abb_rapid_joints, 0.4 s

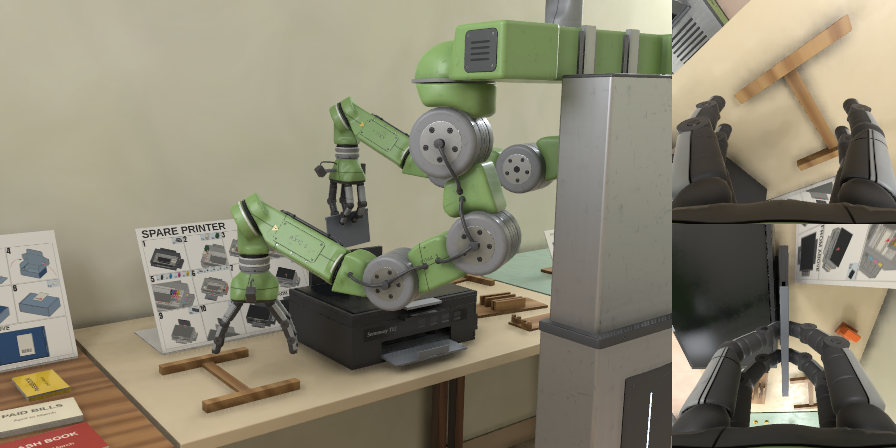R joints -18 65 12 40 114 154 131, 670 -3 273, 2 0 -100, 100 2 2, 0, tips 19 -6 146, 18 7 146, -18 7 147, -18 -7 145. L joints 29 -21 70 63 60 -148 -93, 423 385 92, 0 0 -100, 56 83 0, 126, tips 19 74 147, 18 -74 146, -18 -74 147, -18 74 147. Torso joints 693. Base. Camera -786 1013 567, 82 -55 -17, -56 -83 0
T_ROB_R: MoveAbsJ [-18.5,64.9,11.6,39.6,113.9,154.3,131.4], vmax, fine, tool0;
T_ROB_R: g_MoveTo 0.0;
T_ROB_R: Set_thumb [18.6,-6.2,146.0];
T_ROB_R: Set_index [18.4,7.3,146.1];
T_ROB_R: Set_middle [-18.4,6.6,146.6];
T_ROB_R: Set_ring [-18.4,-6.7,144.6];
T_ROB_L: MoveAbsJ [28.6,-20.7,70.3,63.1,59.9,-147.7,-92.9], vmax, fine, tool0;
T_ROB_L: g_MoveTo 126.1;
T_ROB_L: Set_thumb [18.8,74.5,146.8];
T_ROB_L: Set_index [18.4,-73.9,146.5];
T_ROB_L: Set_middle [-18.4,-73.6,146.7];
T_ROB_L: Set_ring [-18.4,74.0,147.0];
Set_torso [693.3];
Set_base [0.0,0.0,0.0];

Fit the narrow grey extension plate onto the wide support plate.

T_ROB_R: MoveAbsJ [-17.1,60.9,13.4,44.7,117.1,155.2,131.0], vmax, fine, tool0;
T_ROB_R: Set_thumb [17.8,19.6,130.0];
T_ROB_R: Set_index [18.4,-28.7,121.1];
T_ROB_R: Set_middle [-18.4,-32.9,118.2];
T_ROB_R: Set_ring [-18.4,28.2,120.7];
T_ROB_L: g_MoveTo 125.9;
T_ROB_L: Set_thumb [18.7,74.4,146.9];
T_ROB_L: Set_index [18.4,-74.0,146.4];
T_ROB_L: Set_middle [-18.4,-73.7,146.6];
T_ROB_L: Set_ring [-18.4,74.4,146.6];
